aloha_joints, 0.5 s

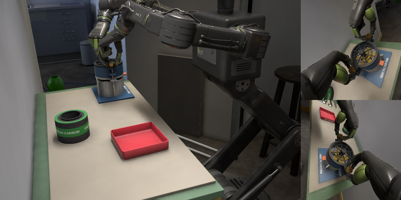R joints 120 62 -107 103 113 -60 -13, 479 -232 168, -2 0 -100, 63 77 -1, 18, tips 15 30 124, 23 64 125, 6 62 125, -10 40 60, -21 39 55. L joints 105 16 -87 98 77 -70 52, 474 -73 168, 0 -1 -100, -82 57 0, 18, tips 14 -31 124, 24 -63 125, 6 -64 125, -10 -40 59, -21 -40 53. Torso joints 335. Base. Camera 672 1103 486, -26 -89 -38, -95 30 -4
[1.832, 0.286, -1.519, 1.718, 1.340, -1.224, 0.913, 0.18, 0.014, -0.031, 0.124, 0.024, -0.063, 0.125, 0.006, -0.064, 0.125, -0.010, -0.040, 0.059, -0.021, -0.040, 0.053, 2.089, 1.080, -1.872, 1.790, 1.978, -1.055, -0.222, 0.19, 0.015, 0.030, 0.124, 0.023, 0.064, 0.125, 0.006, 0.062, 0.125, -0.010, 0.040, 0.060, -0.021, 0.039, 0.055, 0.335, 0.000, 0.000, 0.000]

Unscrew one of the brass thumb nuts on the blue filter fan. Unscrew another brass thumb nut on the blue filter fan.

[1.943, -0.029, -1.615, 1.503, 1.338, -1.769, 1.907, 0.03, 0.017, -0.047, 0.118, 0.022, -0.053, 0.122, 0.005, -0.055, 0.121, -0.011, -0.042, 0.056, -0.021, -0.041, 0.052, 1.872, 0.812, -1.690, 1.277, 2.379, -1.637, -1.389, 0.03, 0.016, 0.049, 0.118, 0.022, 0.052, 0.121, 0.006, 0.053, 0.121, -0.009, 0.041, 0.057, -0.021, 0.041, 0.052, 0.333, 0.000, 0.000, 0.000]
